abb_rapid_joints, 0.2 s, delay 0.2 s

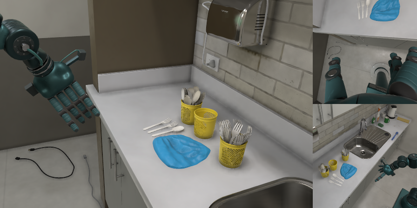R joints 93 -15 131 -25 33 100, 123 -370 260, 33 -47 -82, -94 -19 -27, 126, tips 0 -76 144, 35 102 130, 12 74 147, -12 74 147, -35 102 130. Camera -658 -281 615, 82 -37 -43, -40 -92 3
MoveAbsJ [93.1,-15.4,130.7,-24.9,33.0,99.6], vmax, fine, tool0;
g_MoveTo 126.1;
Set_thumb [0.0,-76.3,144.4];
Set_index [34.5,102.1,129.5];
Set_middle [11.5,73.6,146.8];
Set_ring [-11.5,73.6,146.8];
Set_little [-34.5,102.1,129.5];

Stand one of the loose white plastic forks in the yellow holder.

MoveAbsJ [86.3,-11.7,130.4,-17.6,28.7,85.4], vmax, fine, tool0;
g_MoveTo 106.4;
Set_thumb [0.0,-61.9,144.9];
Set_middle [11.5,59.7,147.1];
Set_ring [-11.5,59.7,147.1];
